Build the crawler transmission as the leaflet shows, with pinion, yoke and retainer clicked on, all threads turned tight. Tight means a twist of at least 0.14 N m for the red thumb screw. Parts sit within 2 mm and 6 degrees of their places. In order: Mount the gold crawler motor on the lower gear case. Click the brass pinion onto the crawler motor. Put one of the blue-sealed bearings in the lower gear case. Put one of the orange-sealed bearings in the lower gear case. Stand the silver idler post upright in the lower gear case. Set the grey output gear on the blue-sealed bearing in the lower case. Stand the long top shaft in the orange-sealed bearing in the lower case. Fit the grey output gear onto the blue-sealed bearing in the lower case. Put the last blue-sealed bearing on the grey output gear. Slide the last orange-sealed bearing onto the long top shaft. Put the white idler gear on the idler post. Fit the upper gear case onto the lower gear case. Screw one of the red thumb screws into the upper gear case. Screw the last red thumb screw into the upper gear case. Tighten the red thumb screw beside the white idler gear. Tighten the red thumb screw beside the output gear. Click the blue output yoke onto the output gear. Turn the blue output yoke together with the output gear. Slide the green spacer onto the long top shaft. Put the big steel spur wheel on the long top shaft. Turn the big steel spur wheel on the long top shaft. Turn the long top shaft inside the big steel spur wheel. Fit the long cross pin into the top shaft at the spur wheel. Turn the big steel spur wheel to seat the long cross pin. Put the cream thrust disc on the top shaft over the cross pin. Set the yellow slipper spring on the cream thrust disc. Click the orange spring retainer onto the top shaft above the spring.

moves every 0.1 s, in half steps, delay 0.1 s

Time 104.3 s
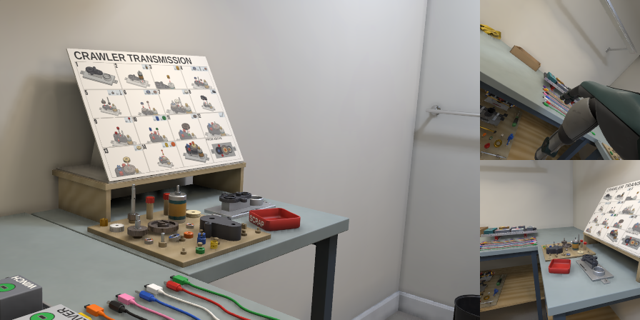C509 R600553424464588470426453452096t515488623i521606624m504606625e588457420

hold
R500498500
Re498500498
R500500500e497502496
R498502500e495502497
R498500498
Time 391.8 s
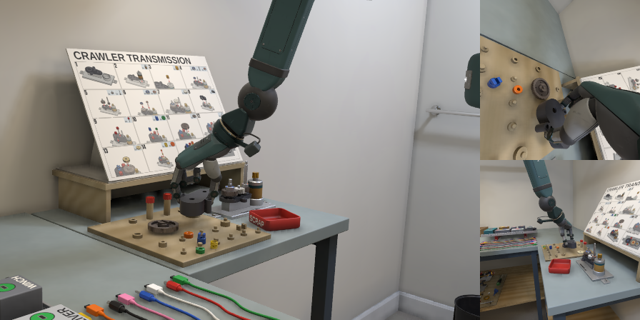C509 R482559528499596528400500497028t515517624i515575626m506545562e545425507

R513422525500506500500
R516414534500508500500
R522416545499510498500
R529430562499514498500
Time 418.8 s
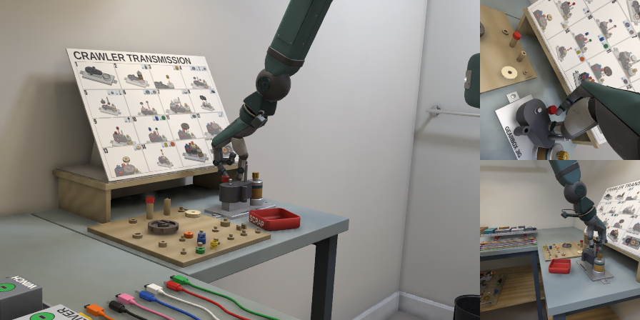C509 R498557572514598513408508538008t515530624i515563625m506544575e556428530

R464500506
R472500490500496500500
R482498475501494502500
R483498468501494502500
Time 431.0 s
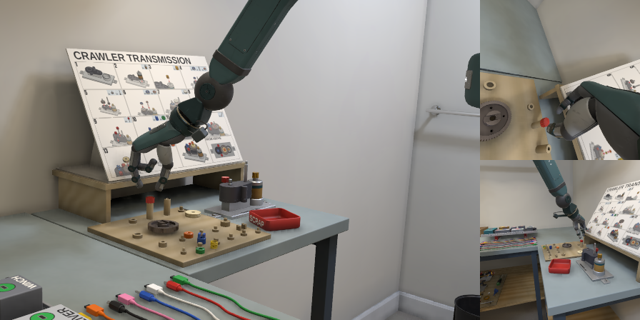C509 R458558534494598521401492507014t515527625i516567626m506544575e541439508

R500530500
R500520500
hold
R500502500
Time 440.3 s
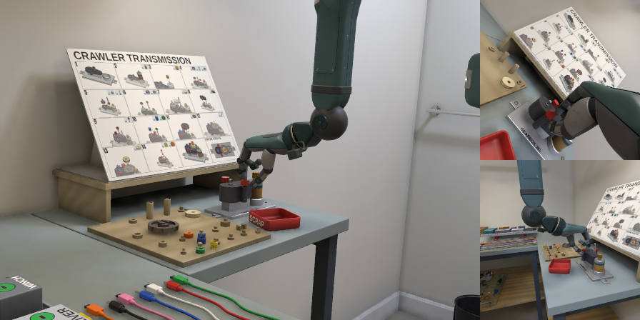C509 R507556563473592529421461547007t515530624i516560625m507543574e555431530

R479498477500494500500i500503501
R483502473500494500500t506505500
R504512470t510508500
R522524474t512511500
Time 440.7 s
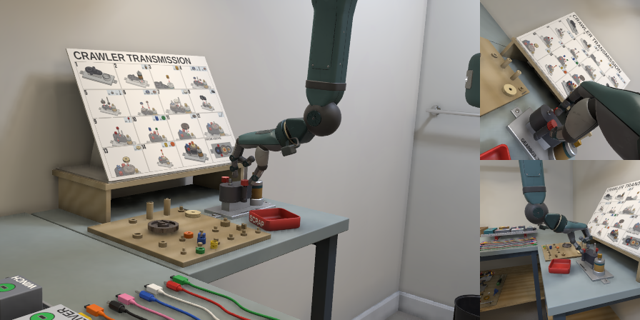C509 R504555559472592528419461544015t509523625i516562625m507543574e553431528

R528522494501502502500
R526508515501506502500t500501500
R522502524500508500500t497498500i499500500
R518498529499508498500
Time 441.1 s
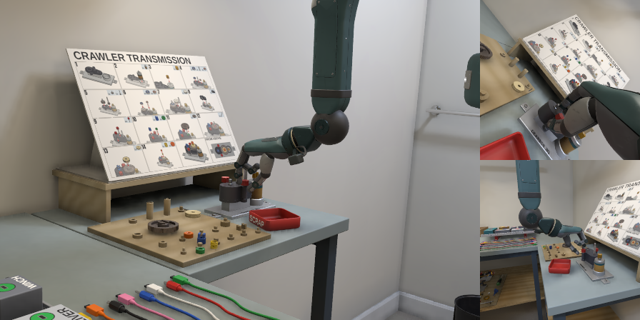C509 R509559558472591529420460545008t517533625i516569627m507543574e554433530

R500486530i499492498
R477476526500502500500i500492498
R467482506500498500500i500498500
R472492486500494500500
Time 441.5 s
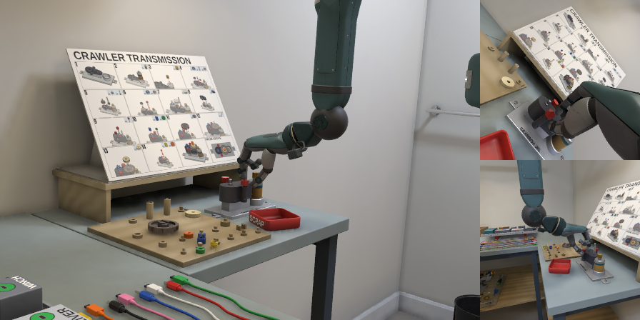C509 R507556564473592530421461547007t515530625i515562625m507543574e555431531

R480498475500494500500i500501500
R485502472500494500500t507504500i500501500
R504512470t512507500
R524524473t515510499
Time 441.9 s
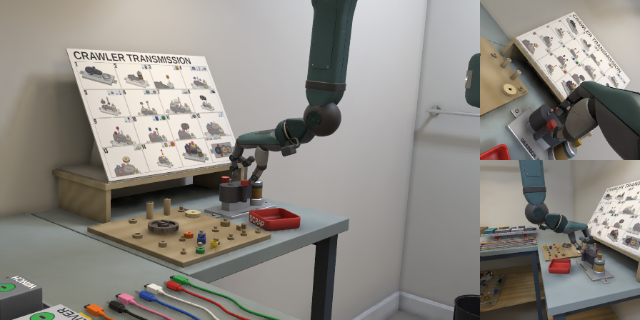C509 R505555559472592528419462544015t507523625i515563625m507543574e553431528

R528522492501502502500t509509498
R524508515501506502500t500501499
R522502524500508500500t497498501
R522502529499508498500t496497501i499496499
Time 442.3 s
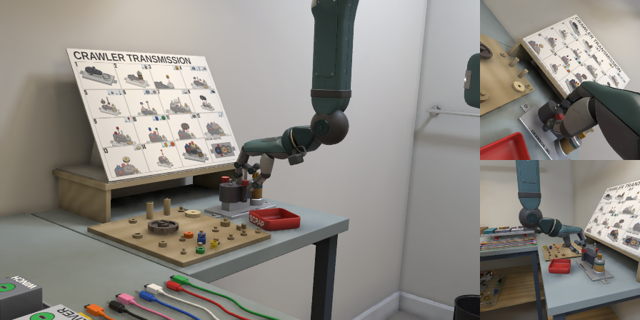C509 R508559558472591529420460545008t518533624i516568627m507543574e554433530

R519500519i500492498
Ri500492498
Ri500495499
hold
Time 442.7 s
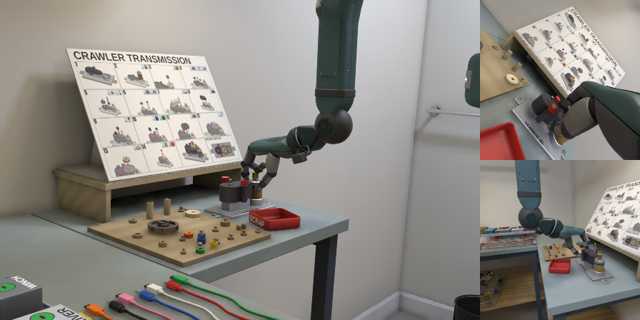C509 R511559561473592530421461548008t515531625i515563625m507543574e555433532

R496498502
R481486510
R465476514
R465480503500496500500i500501500
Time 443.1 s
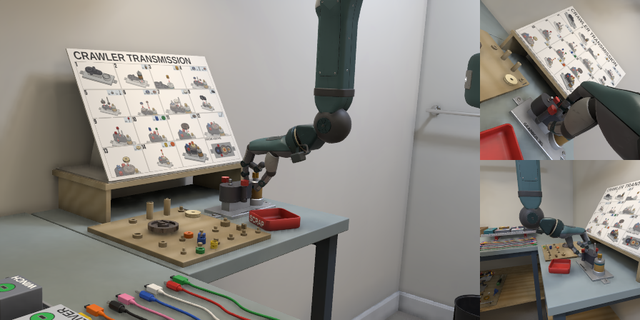C509 R509557563473592530421461548007t515530625i516561625m507543574e555431531

R476492485500494500500
R481498476501494502500i500502500
R485502472501494502500t506506499
R504512470t510509499
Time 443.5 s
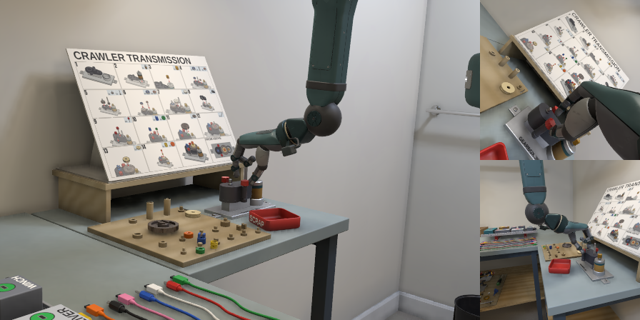C509 R505555560472591529419461545015t506523625i516562625m507543574e554431528

R523524476t512512499
R529522496498504501500t507509498
R525508514498506501500t500501500
R522502524500506500500t497498500i499500500
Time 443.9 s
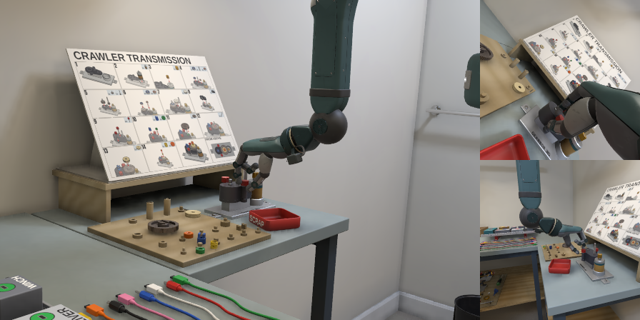C509 R508559557471591529420461545005t518534624i516565626m507543574e553433529

R520498528499506498500t497496501
R500486530i499492499
R477476524i500492499
R467482506501498502500i500497500
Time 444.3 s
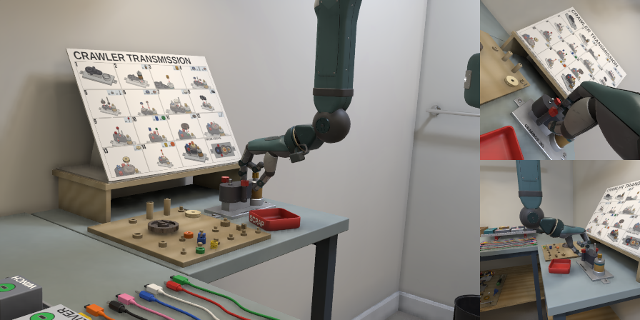C509 R509557563473592529421461548008t515531624i515563625m507543574e555431531

R475492486501494502500i500501500
R481498476500494500500t502503499
R485502472500494500500t506505499
R503512471t510508499
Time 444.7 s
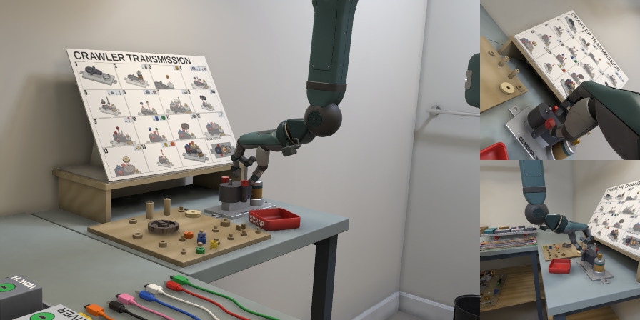C509 R505555561472592529419461545015t507523625i515563625m507543574e554431528

R522524474t512511499
R528520494500502500500t506508499
R525508514500506500500t500501500
R522502524500506500500t498498501
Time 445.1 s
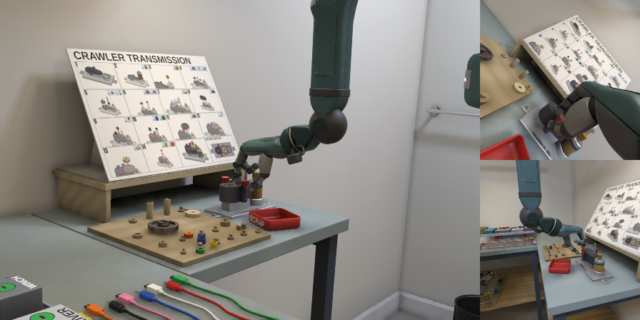C509 R508559557472591529419461544006t518533624i516565626m507543574e553433529

R520498528500508500500t497498501i499495499
R500486530t498498500i500492498
R477476524i500492499
R466482505500496500500i500498500
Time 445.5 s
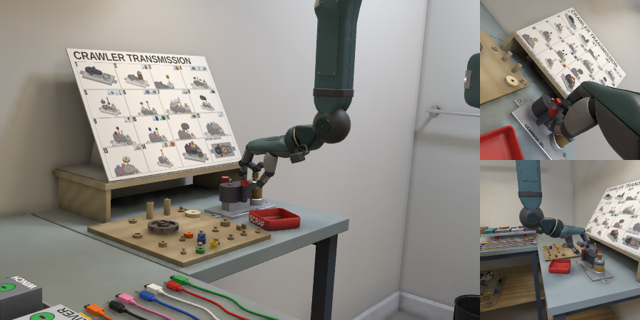C509 R509557563473591530421461548007t515531624i515563625m507543574e555431531

R475492486500494500500
R481498476500494500500i500501500
R485502472500494500500t506505500i500501500
R504512470t510508500i500501500
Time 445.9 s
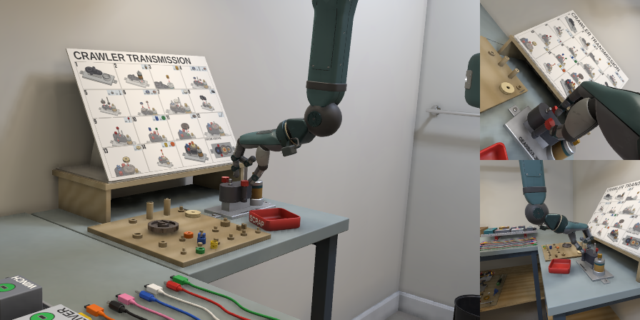C509 R505555561472592529419461545014t506523624i515562625m507543574e554431528

R522524474t513511500
R528522494500502500500t508508499
R525508514500506500500t500501500
R522502524500508500500t497498500
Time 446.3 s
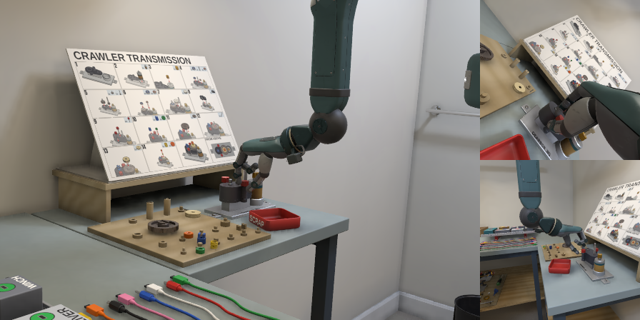C509 R508559557472591529419461544006t519533624i516565626m507543574e553433529

R518498529500508500500
R500486530i500492498
R477476524i500492498
R469482505500498500500i500497499
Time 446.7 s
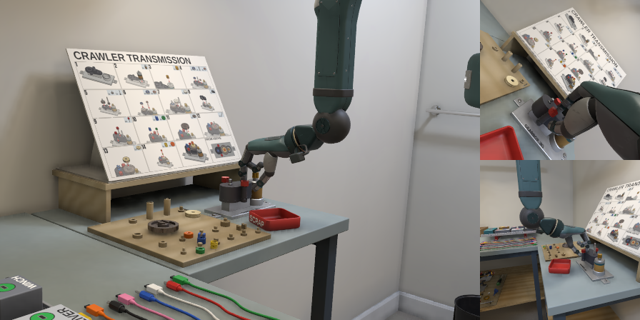C509 R509557563473591530421461547007t516531624i515563625m507543574e555431531

R475492486500494500500i500501500
R481498476500494500500
R483502473500494500500
R502512470t510507499
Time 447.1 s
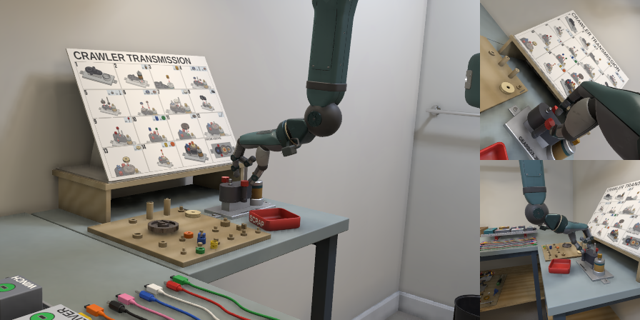C509 R505556561472592529419461545014t506524625i515563625m507543574e554431528

R522524473t513510499
R528522494500502500500t508509499
R526508515500506500500t500501500
R522500524500508500500t497499500
